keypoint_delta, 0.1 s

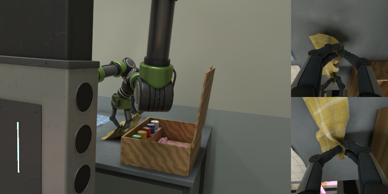R -94 346 1119, 0 100 0, 93 0 -36, 0, tips 0 -2 140, 12 9 145, -12 10 145. L -19 315 1270, 3 100 -2, 93 -3 -36, 0, tips 0 5 141, 12 -7 145, -12 -7 145. Base. Camera 1200, 1 18 98, 100 -5 0

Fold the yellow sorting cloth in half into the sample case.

R500500500t500513493i500486494m500487494 L508490496504500499504501499t500486493i500514493m500515493 B500500500
